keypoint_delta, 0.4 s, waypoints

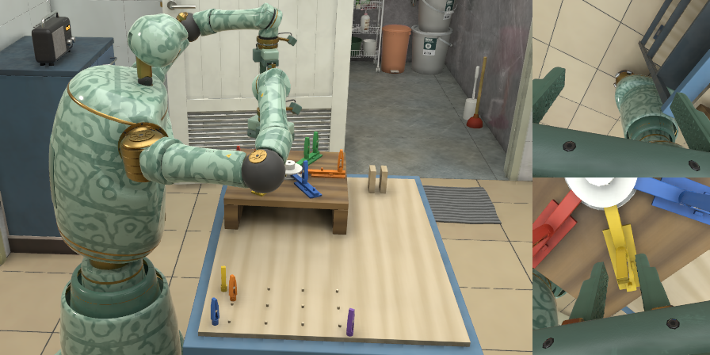R 15 701 1485, 0 100 1, 82 0 -57, 30. L 6 647 1973, -1 100 0, 21 0 -98, 110. Base. Camera 864, 0 44 90, 100 -1 0

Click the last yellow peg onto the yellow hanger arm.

R497467489499500499500500501 L500500500 B500500500
